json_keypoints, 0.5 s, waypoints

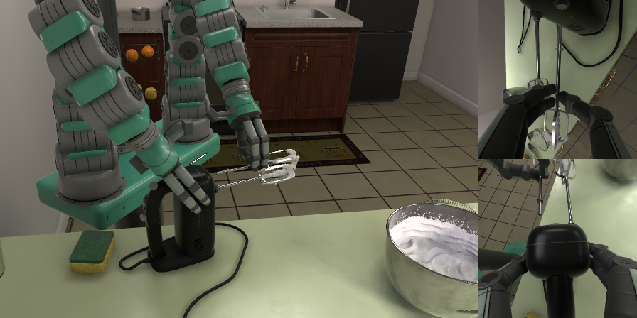R 477 -328 149, 29 46 -84, 85 -53 0, 72, tips 0 -45 145, 12 44 147, -12 45 146. L 538 -180 163, 54 -35 -76, -65 41 -64, 1, tips 0 9 144, 12 -9 146, -12 -9 146. Camera 925 -913 612, -45 76 -47, 85 52 3
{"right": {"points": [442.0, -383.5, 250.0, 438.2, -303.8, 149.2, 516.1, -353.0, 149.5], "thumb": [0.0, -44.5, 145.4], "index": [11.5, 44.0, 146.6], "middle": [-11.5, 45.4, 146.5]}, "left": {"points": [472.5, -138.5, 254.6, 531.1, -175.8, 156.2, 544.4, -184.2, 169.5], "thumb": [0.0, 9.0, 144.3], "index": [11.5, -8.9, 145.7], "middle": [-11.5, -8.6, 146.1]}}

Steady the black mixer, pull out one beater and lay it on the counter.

{"right": {"points": [442.1, -383.6, 249.9, 444.6, -307.8, 149.2, 510.0, -349.1, 149.4], "thumb": [0.0, -14.8, 139.6], "index": [11.5, 21.3, 143.5], "middle": [-11.5, 21.1, 143.5]}, "left": {"points": [511.3, -119.4, 306.0, 562.8, -149.4, 201.4, 576.2, -159.1, 212.6], "thumb": [0.0, -5.2, 137.2], "index": [11.5, 2.7, 140.5], "middle": [-11.5, 2.3, 140.7]}}
